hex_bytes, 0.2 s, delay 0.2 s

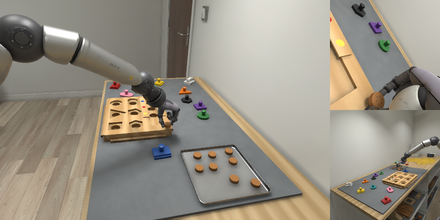R 23 384 598, 0 100 0, 89 0 45, 12, tips 13 21 104, 13 55 106, 5 38 54, -8 35 48. Base. Camera 1250, 2 48 88, 100 -3 0

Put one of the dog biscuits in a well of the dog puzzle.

800800800800800800FFF8008008008008008008008008008008008007F8715980
